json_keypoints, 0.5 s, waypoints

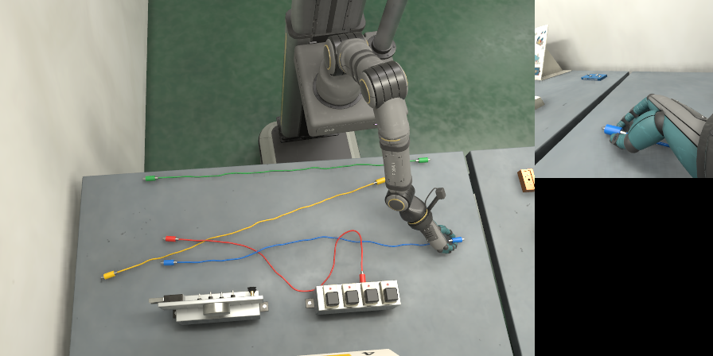R 552 221 11, 3 77 -64, 100 -4 -1, 4, tips 13 26 104, 13 48 105, 5 37 61. Base. Camera 807 -321 1282, -37 6 -93, 15 99 0
{"arm": {"points": [549.0, 128.9, 88.4, 540.5, 221.3, 11.3, 564.5, 220.3, 11.2], "thumb": [12.9, 25.8, 104.2], "index": [13.4, 48.2, 105.1], "middle": [5.3, 36.8, 61.3]}, "base": [0.0, 0.0, 0.000]}

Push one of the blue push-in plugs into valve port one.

{"arm": {"points": [549.1, 128.8, 141.0, 542.5, 221.1, 63.9, 562.4, 220.3, 63.8], "thumb": [12.9, 35.1, 102.1], "index": [14.7, 39.9, 102.3], "middle": [5.4, 37.1, 55.6]}, "base": [0.1, 0.1, 0.000]}
